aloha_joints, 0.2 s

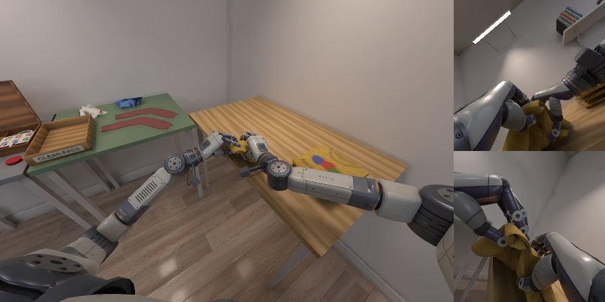R joints 80 23 -100 100 -16 -44 111, 629 104 52, 55 50 -67, 63 28 73, 60, tips 15 9 124, 21 85 125, 4 83 125, -13 84 121, -27 86 110. L joints 15 37 -16 113 108 -19 -59, 572 127 98, 63 -66 -40, -28 29 -92, 6, tips 14 -32 125, 20 -53 126, 4 -52 127, -13 -48 122, -28 -49 109. Torso joints 533. Base. Head 17 40. Camera 131 25 454, 73 23 -65, 30 -96 0
[0.254, 0.654, -0.280, 1.977, 1.887, -0.326, -1.032, 0.06, 0.014, -0.032, 0.125, 0.020, -0.053, 0.126, 0.004, -0.052, 0.127, -0.013, -0.048, 0.122, -0.028, -0.049, 0.109, 1.399, 0.395, -1.749, 1.738, -0.279, -0.770, 1.938, 0.63, 0.015, 0.009, 0.124, 0.021, 0.085, 0.125, 0.004, 0.083, 0.125, -0.013, 0.084, 0.121, -0.027, 0.086, 0.110, 0.533, 0.000, 0.000, 0.000, 0.301, 0.701]

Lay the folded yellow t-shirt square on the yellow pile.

[0.254, 0.655, -0.281, 1.978, 1.887, -0.325, -1.031, 0.00, 0.017, -0.056, 0.117, 0.020, -0.040, 0.121, 0.005, -0.043, 0.122, -0.013, -0.046, 0.121, -0.027, -0.050, 0.109, 1.360, 0.395, -1.737, 1.753, -0.356, -0.846, 1.940, 0.55, 0.015, 0.013, 0.124, 0.021, 0.082, 0.125, 0.004, 0.083, 0.125, -0.013, 0.079, 0.121, -0.027, 0.082, 0.109, 0.533, 0.000, 0.000, 0.000, 0.299, 0.701]
